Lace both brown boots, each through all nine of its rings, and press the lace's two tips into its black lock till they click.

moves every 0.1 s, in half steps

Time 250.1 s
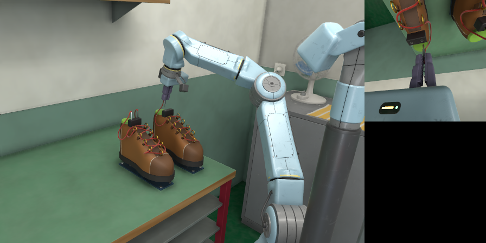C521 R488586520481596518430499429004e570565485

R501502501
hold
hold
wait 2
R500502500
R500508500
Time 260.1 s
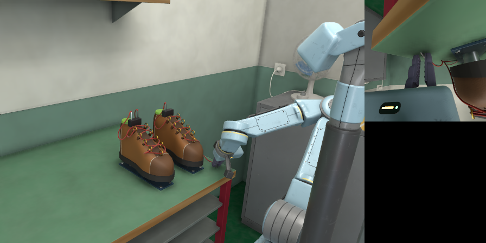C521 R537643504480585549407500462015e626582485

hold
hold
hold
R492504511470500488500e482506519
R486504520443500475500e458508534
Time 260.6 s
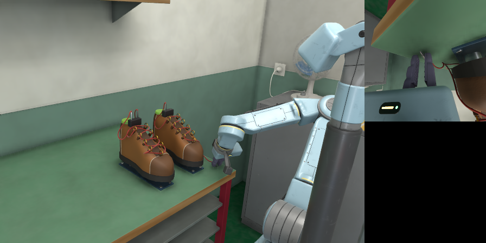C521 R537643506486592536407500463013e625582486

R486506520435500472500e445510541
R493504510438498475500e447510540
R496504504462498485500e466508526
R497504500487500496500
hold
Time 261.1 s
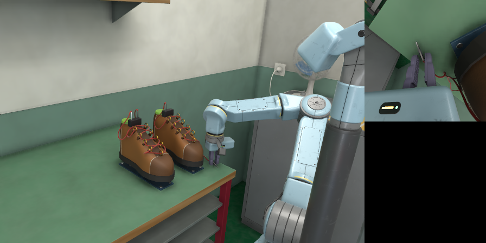C521 R535644508500600499408500462013e615584494

R500502500
hold
hold
R501502504
R504502507
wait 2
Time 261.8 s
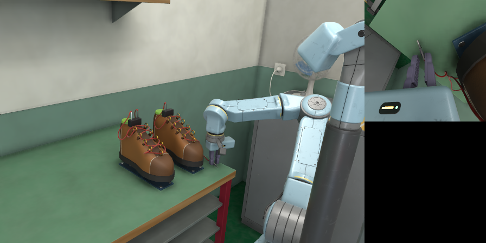C521 R536644508500600499408500462013e615584494

R501502501500500500487
hold
hold
hold
hold
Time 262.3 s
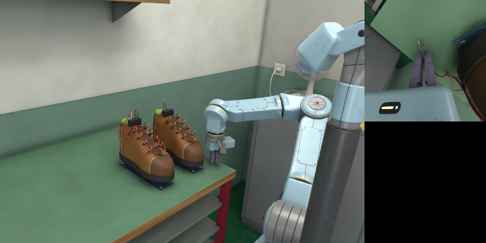C521 R536644509500600499407500462005e615584494

hold
hold
hold
R497488500
R499472501
R500450500
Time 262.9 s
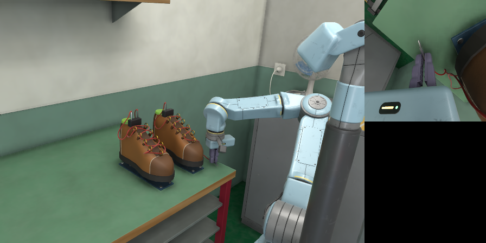C521 R536641509500600499408500462005e615582493

R500432500
R500418500503502500500e495460468
R500412503504506501500e494462466
R494422506509522508500
R489440511516542515500
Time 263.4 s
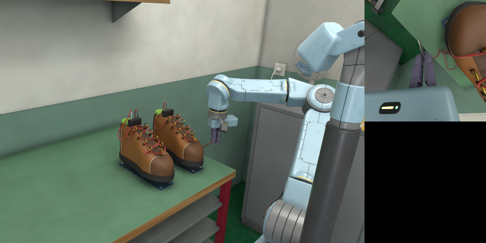C521 R535620509497600503405498469005e614572484

R487454518524564524500e508448435
R487464521527576529500e495418394
R487468518529576531500e479414381
R489474520529574528500
R490476518527572527500
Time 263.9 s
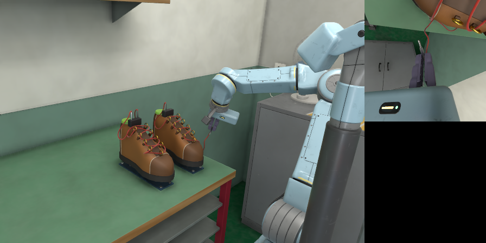C521 R532610514486594531406477526005e611554460

R490474518526570525500
R486482511520558522500e457468449
R482494504516540515500e460478469
R480506497509524508500
R474514489
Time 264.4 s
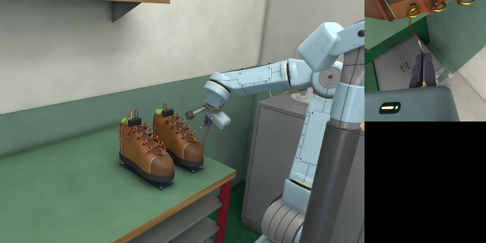C521 R528606517492583556437453561005e600546448

R474516489
R479514490
R487510493501500501500
hold
hold
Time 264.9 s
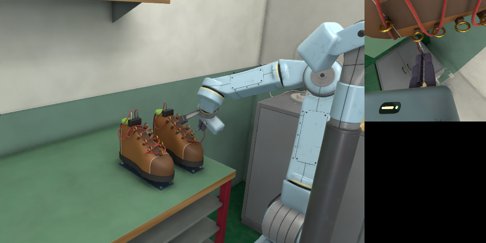C521 R523609515492582557438451562005e595545447

hold
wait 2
R499500499499500501500
R494502497494498503500
R490504496492494506500
R489508497487490513500
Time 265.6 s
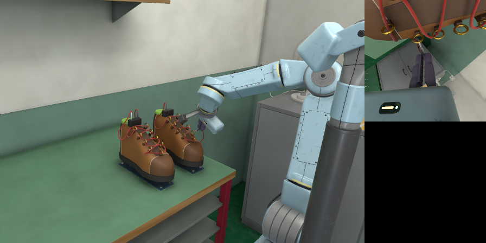C521 R522610514489584553438452562005e597546450

R490510496482486519500
R491510497480484520500e554538559
R490508496482484519500e549540556
R489506494486488514500e533530541
R489504492490492510500e519522527
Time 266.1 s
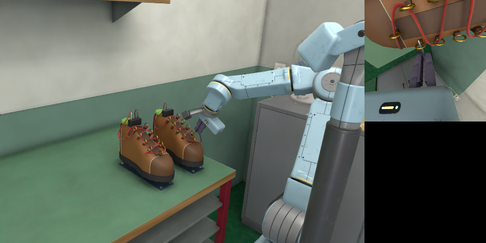C521 R519612513469588537438452562005e609555463

R490502493494496506500
R493500493
R493500493
R493502493
R494502494
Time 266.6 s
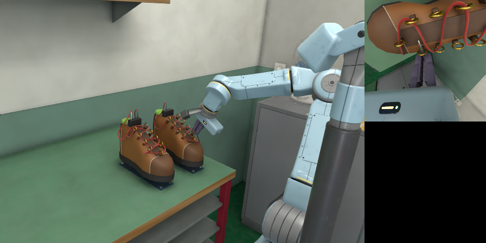C521 R517613511466588534438452562005e609556464

hold
hold
hold
R500500500500500500510
R499500501500500500506
hold
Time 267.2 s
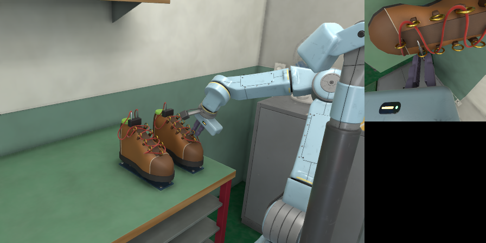C521 R516613511466588534438452562010e609556464

hold
R504490499500500500509
R508474494
R498472482510484490500
R471488463528454474500e473482485
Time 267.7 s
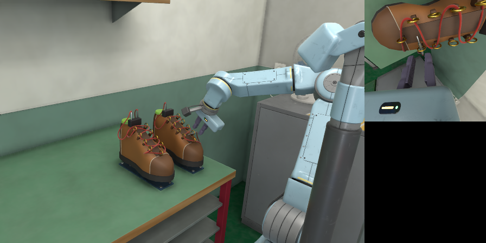C521 R517608509467588535434452558021e609555462

R459508465534452471500e459480488
R469530492522478483500e457484492
R485532507511496494500e469490497
R494514506
R501504501497510503493
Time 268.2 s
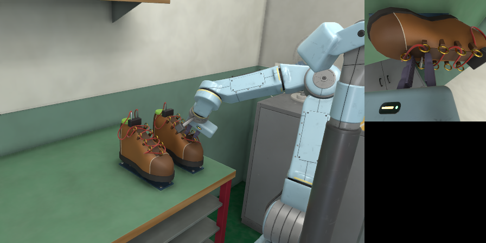C521 R510613506471585544417455533021e600551460

R504502504492522509500
R506500503486534514500
R509500503480540517500
R506500503483534514486e501502501
hold
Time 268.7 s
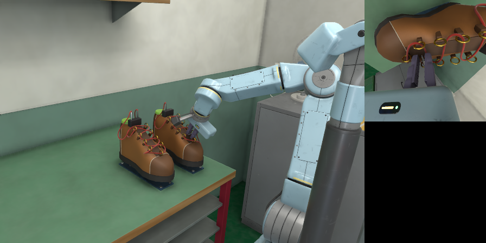C521 R511613506473587541434452558012e600550459

R500500500
R500500500500500500500
R500500500
hold
hold
hold
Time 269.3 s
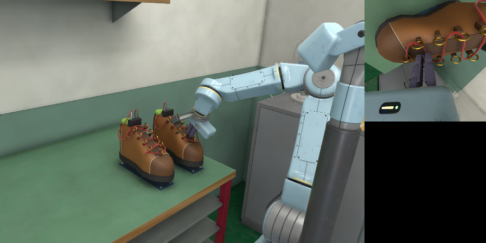C521 R512613507473587541437452561005e600551459

R499500493499482501500
R496500484494466503500
R496496482482464513500
R491490480470472521500
R496486482468478524500e553572577
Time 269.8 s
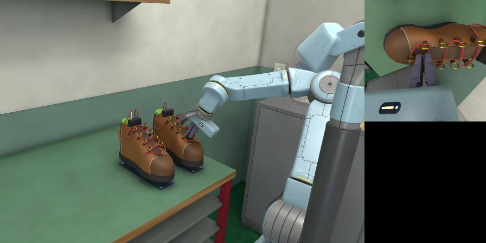C521 R511612503457588522429452551005e610560470

R496484479470480521500
R498478484482488513500
R497470494493496501500
R482460521497504486500
R468456550496510476500e411462499
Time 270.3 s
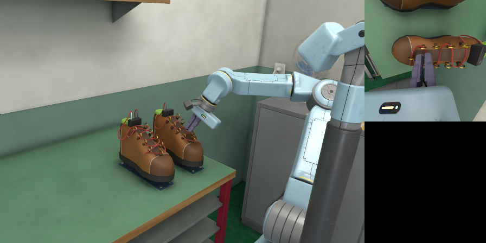C521 R509605502451587504427456553005e612566478

R458454560495512470500e394464502
R461454560495512470500e385472502
R462458555495512470500e385482502
R467462554497512472500e388496511
R468472550497512472500e391512522
